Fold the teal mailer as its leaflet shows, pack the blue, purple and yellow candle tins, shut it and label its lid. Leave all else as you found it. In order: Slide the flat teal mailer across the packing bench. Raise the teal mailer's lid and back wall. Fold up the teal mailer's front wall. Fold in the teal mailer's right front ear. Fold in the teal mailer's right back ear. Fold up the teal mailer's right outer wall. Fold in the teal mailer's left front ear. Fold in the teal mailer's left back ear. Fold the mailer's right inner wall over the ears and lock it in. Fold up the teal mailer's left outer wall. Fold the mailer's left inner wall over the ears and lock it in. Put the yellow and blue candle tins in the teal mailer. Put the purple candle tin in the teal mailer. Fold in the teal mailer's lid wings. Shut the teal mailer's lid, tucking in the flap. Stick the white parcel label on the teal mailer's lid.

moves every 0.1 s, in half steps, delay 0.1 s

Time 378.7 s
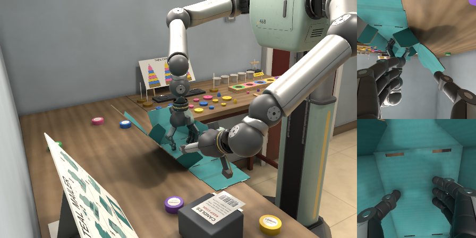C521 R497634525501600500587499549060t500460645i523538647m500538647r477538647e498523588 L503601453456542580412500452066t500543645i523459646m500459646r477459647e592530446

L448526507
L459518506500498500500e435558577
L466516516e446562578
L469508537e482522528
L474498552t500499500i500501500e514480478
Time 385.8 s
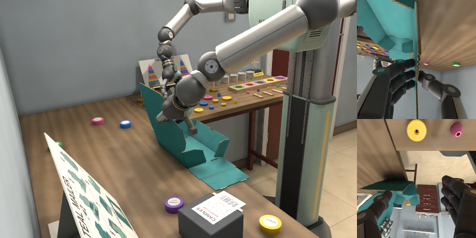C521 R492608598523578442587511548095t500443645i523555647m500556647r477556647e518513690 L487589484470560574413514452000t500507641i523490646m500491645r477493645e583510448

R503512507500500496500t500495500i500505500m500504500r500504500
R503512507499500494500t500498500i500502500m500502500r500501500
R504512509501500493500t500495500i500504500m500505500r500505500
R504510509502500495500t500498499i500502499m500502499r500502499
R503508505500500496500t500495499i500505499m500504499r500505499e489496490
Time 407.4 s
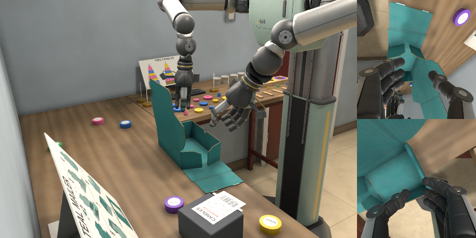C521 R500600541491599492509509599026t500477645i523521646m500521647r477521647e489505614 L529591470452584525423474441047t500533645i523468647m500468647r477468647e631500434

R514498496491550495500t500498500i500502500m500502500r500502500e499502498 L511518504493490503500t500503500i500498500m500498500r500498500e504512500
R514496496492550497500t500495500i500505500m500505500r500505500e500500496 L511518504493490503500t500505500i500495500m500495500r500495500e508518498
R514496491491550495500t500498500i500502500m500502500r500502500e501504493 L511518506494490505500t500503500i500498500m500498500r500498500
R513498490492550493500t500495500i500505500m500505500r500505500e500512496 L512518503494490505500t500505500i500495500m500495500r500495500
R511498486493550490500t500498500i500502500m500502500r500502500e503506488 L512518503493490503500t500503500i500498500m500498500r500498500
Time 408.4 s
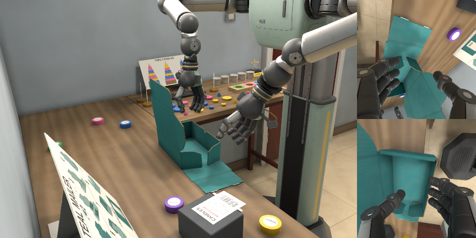C521 R506600533495599486586511549045t500468645i523531647m500531647r477531647e490507610 L534601470442582505437460433067t500543645i523459647m500459647r477459647e636508434

R510500484492550488500t500497500i500502500m500502500r500502500 L511516504494490505500t500502500i500498500m500498500r500498500
R510500484493550490500t500495500i500505500m500505500r500505500 L511518504494490505500t500505500i500495500m500495500r500495500
R510498484493550490500t500497500i500502500m500502500r500502500 L512518503493490503500t500502500i500497500m500497500r500498500
R512498483492550488500t500495500i500505500m500505500r500504500 L512518503493490503500t500505500i500495500m500495500r500495500
R509502481494548487500t500497500i500502500m500502500r500502500e502514495 L511518504493490503500t500503500i500498500m500498500r500498500
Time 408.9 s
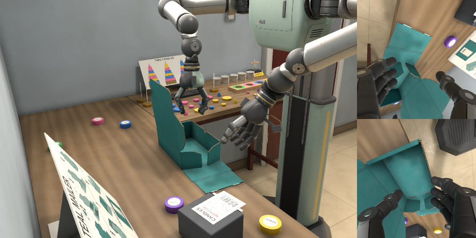C521 R508600528498598481600503504055t500463645i523536646m500536647r477535647e490512609 L537606470439579495446454430076t500547645i523454647m500454647r477454647e636512434

R507508477496548486500t500495500i500505500m500505500r500505500e504514485 L511518506492490506500t500505500i500495500m500495500r500495500e498522501
R504512467497548484500t500497500i500502500m500502500r500502500 L511518506492490506500t500503500i500498500m500498500r500497500e503528501
R505518460498548481500t500495500i500505500m500505500r500505500 L512520503493490503500t500505500i500495500m500495500r500495500e498526501
R503520454498546481500t500497500i500502500m500502500r500502500 L510516502493490503500t500502500i500498500m500498500r500498500e492520502
R501524455498546481500t500495500i500505500m500505500r500505500 L512518503494490505500t500505500i500495500m500495500r500496500
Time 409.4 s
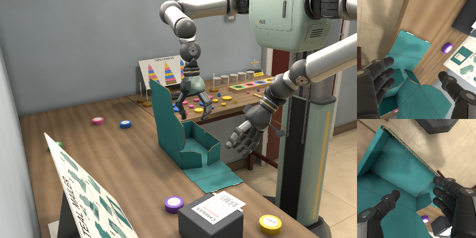C521 R509604518504598479591487460065t500458645i523541647m500541647r477540647e492518603 L540612470437576484454447428086t500553645i523449647m500449647r477449647e636518434

R501524455498546481500t500497500i500502500m500502500r500502500 L511518504494490505500t500502500i500498500m500498500r500498500
R504524456498548481500t500495500i500505500m500505500r500505500 L511518504494490505500t500505500i500496500m500496500r500495500
R503524454498548481500t500497500i500502500m500502500r500503500 L511518504493490503500t500502500i500498500m500498500r500498500e494532505
R503522454498546481500t500495500i500505500m500505500r500505500 L512518503493490503500t500505500i500495500m500495500r500495500e496534506
R503522459498544481500t500497500i500502500m500502500r500502500 L512516503494492505500t500503500i500498500m500498500r500498500e494532507
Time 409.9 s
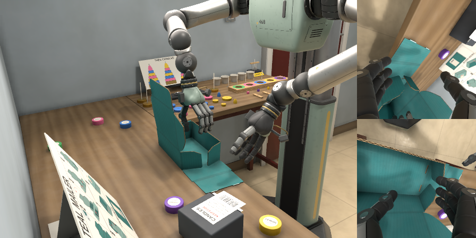C521 R510611505512596474561473426074t500453645i523545647m500545647r477545647e496527595 L542617470437573474463442428095t500557645i523444647m500444647r477444647e635525435

R503520463499540483500t500495500i500505500m500505500r500505500 L511512504494494505500t500505500i500495500m500495500r500495500e494526505
R501518475499528489500t500497500i500503500m500503500r500503500 L506508504496496502500t500508500i500493500m500493500r500493500e495520504
R501514488498512496500t500495500i500506500m500506500r500505500 Lt500510500i500490500m500490500r500490500
R499510498t500498500i500502500m500502500r500502500 Lt500510500i500490500m500490500r500490500
R500512504t500495500i500504500m500504500r500505500 L502498504498500501500t500511500i500490500m500492500r500492500
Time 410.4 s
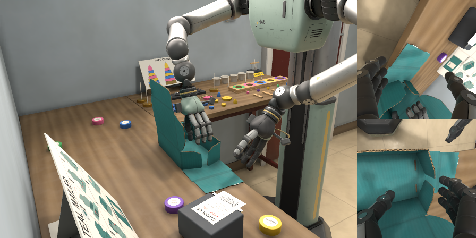C521 R510615498514595471542468415085t500448645i523551647m500551647r477550647e499531592 L544619470436571470466439428115t500566645i523434647m500434647r477434647e635528436

R502510504500500500500t500498500i500502500m500502500r500502500 Lm500494500r500494500
R502510504t500495500i500505500m500505500r500505500
R501508502t500498500i500502500m500502500r500502500
R501508502t500495500i500504500m500504500r500504500
R502504504t500492500i500507500m500507500r500507500
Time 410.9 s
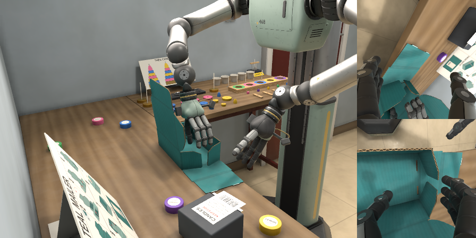C521 R510618498514595471542468415093t500444645i523555647m500555647r477555647e499533591 L544619470436571469467439428126t500576645i523426647m500426647r477426647e635529436

Rt500489500i500510500m500510500r500510500
Rt500489500i500511500m500511499r500511499
Rt500488499i500511499m500511499r500511499
Rt500490500i500509500m500508500r500508500
Rm500506500r500506500
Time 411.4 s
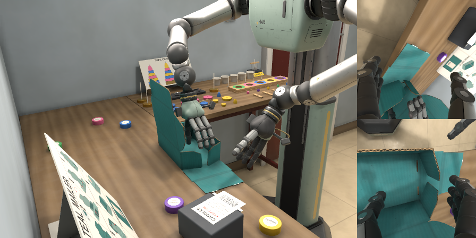C521 R510619499514595471542468415126t500428645i523572646m500571647r477572647e499533591 L544619470436571469467439428126t500576645i523426647m500426647r477426647e634529436

hold
R498498505t500499500 L502498504
hold
hold
L502498504
